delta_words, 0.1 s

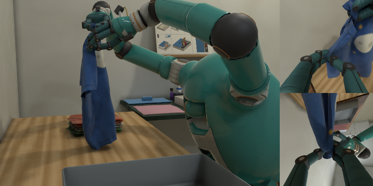R -150 -66 1063, 2 37 -93, 100 0 2, 0, tips 0 -9 145, 12 6 147, -12 6 147. L -145 -8 955, -87 44 23, 43 45 79, 0, tips 0 6 146, 12 -2 147, -12 -4 148. Base. Camera 357, 0 14 99, 100 0 0

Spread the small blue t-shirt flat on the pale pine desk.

R down 2 tipnear 1 cw 2t500533478i500472483m500474485 L left 4 up 11 near 7 tipnear 7 cw 3 tipleft 1t500466476i500527483m500530483
